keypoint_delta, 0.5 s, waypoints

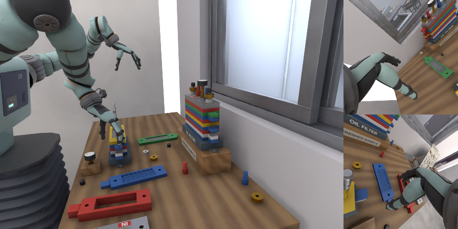R -199 247 596, 1 100 2, 81 1 -58, 71, tips 13 -3 105, 20 81 105, 5 81 105. L -200 54 949, 0 100 0, -97 0 -25, 81, tips 13 10 103, 18 -89 104, 3 -90 105. Base. Camera 1180, -1 28 96, 100 5 0

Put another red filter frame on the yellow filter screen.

R523537381541501532458500459t500500500i500500500m500500500 L500500499500500501500500501 B500500500
